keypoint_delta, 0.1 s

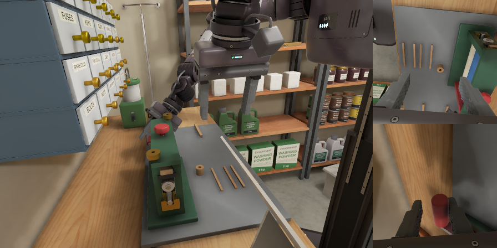R -147 299 612, -60 66 -44, 70 71 11, 36. L 64 125 365, -4 97 25, -99 0 -16, 70. Base. Camera 371, -2 38 93, 100 7 0

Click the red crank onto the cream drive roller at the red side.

R500500500503503500496497499 L500500500 B500500500
